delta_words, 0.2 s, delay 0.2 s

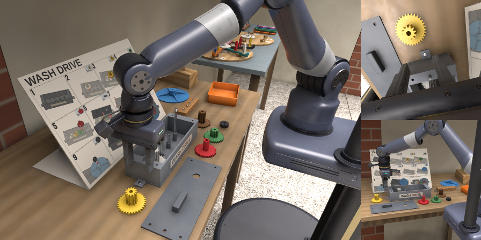R -78 411 483, 1 100 1, -92 0 40, 44. Base. Camera 493, 2 51 86, 100 -4 0

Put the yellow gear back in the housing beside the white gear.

R left 15 down 16 near 48 tipaway 0 B500500500
